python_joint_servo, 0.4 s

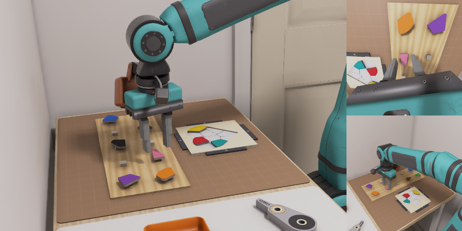R joints 20 -16 124 0 72 75, 450 -144 46, -1 0 -100, 100 -10 -1, 36. Camera 895 640 457, -49 -79 -36, -84 54 -5
arm.servo_j([0.355, -0.278, 2.172, 0.001, 1.252, 1.313])
arm.gripper.move(0.036)

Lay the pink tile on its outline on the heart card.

arm.servo_j([0.354, -0.274, 2.184, 0.002, 1.235, 1.305])
